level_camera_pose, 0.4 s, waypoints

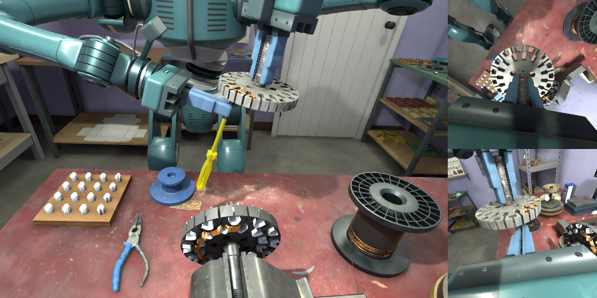R 8 167 394, 95 29 -9, -8 -6 -100, 3. L 67 112 410, -13 99 1, 53 8 -85, 17. Base. Camera 432, 2 53 85, 100 -4 0
R502542349595529491492494400003 L517528352487599501553508415017 B500500500

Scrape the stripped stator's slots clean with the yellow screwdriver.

R502543350596527491492495400000 L516527353486599501552509415000
